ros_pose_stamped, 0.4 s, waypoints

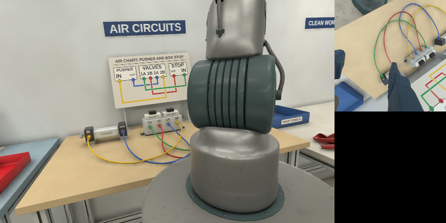R 556 -202 1179, 19 29 -94, 51 79 34, 90. Base. Camera -272 119 1230, 97 -3 -24, -5 -100 -8
pose: {position: {x: 0.5562, y: -0.2016, z: 1.1793}, orientation: {x: 0.278, y: 0.945, z: 0.167, w: 0.051}}
gripper: {position: 0.0900}
base: {forward: 0.0000, left: 0.0000, turn_left: 0.000}

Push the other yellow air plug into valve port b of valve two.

finished: true
